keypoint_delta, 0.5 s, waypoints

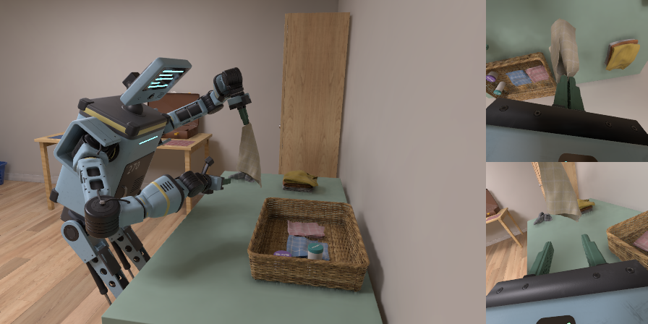R -79 422 1332, 47 19 86, 88 0 -48, 52. L 17 224 1573, 32 95 -6, 54 -13 83, 2. Base. Camera 622, 0 25 97, 100 -1 0

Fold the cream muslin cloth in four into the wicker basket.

R480506508528495492513494485 L500498482489503501503498504
